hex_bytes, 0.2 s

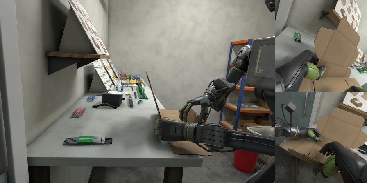R 250 255 690, -20 92 -35, -97 -23 -4, 60, tips 15 9 125, 21 84 125, 4 85 125, -13 85 121, -27 87 109. L 119 254 657, -8 31 95, 100 6 7, 0, tips 22 -45 120, 21 -61 125, 4 -55 124, -12 -55 120, -25 -60 108. Base. Camera 1144, 1 19 98, 100 -5 0

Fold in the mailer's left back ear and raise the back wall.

7CD86D8738008008005FE800800800800800800800800800800800800800800800800800800800800800FFF800800800800800800800800800800800800800800800800800800
